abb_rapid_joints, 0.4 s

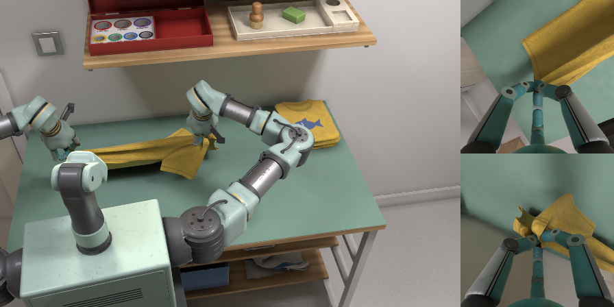R joints 89 58 -77 111 -140 109 112, 537 -318 976, 37 -4 -93, 9 100 0, 4, tips 0 -1 145, 13 7 143, -13 9 145. L joints 100 31 -93 102 -126 90 -50, 574 91 975, 36 -14 -92, -13 -99 10, 1, tips 0 1 146, 1 -9 146, -14 -7 140. Torso joints 314. Base. Camera -563 -117 1993, 69 -19 -70, -25 -97 1
T_ROB_R: MoveAbsJ [88.8,58.0,-76.9,111.5,-140.2,109.1,112.0], vmax, fine, tool0;
T_ROB_R: g_MoveTo 4.5;
T_ROB_R: Set_thumb [0.0,-0.7,145.0];
T_ROB_R: Set_index [12.6,7.5,142.6];
T_ROB_R: Set_middle [-12.7,8.8,144.8];
T_ROB_L: MoveAbsJ [99.5,30.7,-93.2,101.9,-126.2,89.9,-49.7], vmax, fine, tool0;
T_ROB_L: g_MoveTo 0.7;
T_ROB_L: Set_thumb [0.0,0.7,145.6];
T_ROB_L: Set_index [1.1,-8.9,146.3];
T_ROB_L: Set_middle [-13.9,-6.6,140.1];
Set_torso [314.3];
Set_base [0.0,0.0,0.0];

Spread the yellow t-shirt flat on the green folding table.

T_ROB_R: MoveAbsJ [89.4,57.7,-78.2,110.2,-139.9,106.6,112.7], vmax, fine, tool0;
T_ROB_R: g_MoveTo 16.6;
T_ROB_R: Set_thumb [0.0,21.1,128.4];
T_ROB_R: Set_index [-9.2,-5.2,127.5];
T_ROB_R: Set_middle [15.8,-8.7,123.3];
T_ROB_L: MoveAbsJ [99.2,30.3,-93.3,100.5,-126.8,88.9,-50.6], vmax, fine, tool0;
T_ROB_L: g_MoveTo 21.4;
T_ROB_L: Set_thumb [0.0,-23.3,128.4];
T_ROB_L: Set_index [-24.8,14.6,119.4];
T_ROB_L: Set_middle [3.1,1.4,131.1];
